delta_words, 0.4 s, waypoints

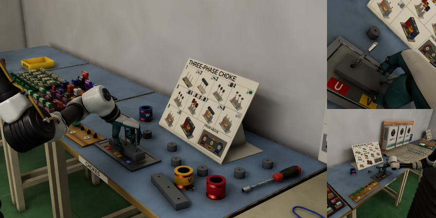R -134 636 1331, 0 100 -1, 81 1 59, 32, tips 15 23 124, 23 69 125, 6 69 125, -10 43 56, -22 41 51. Base. Camera 663, 0 35 94, 100 1 0

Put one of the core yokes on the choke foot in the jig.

R right 0 tipaway 0 close 2t500499500i500501500m500501500r500499500l501499501 B500500500
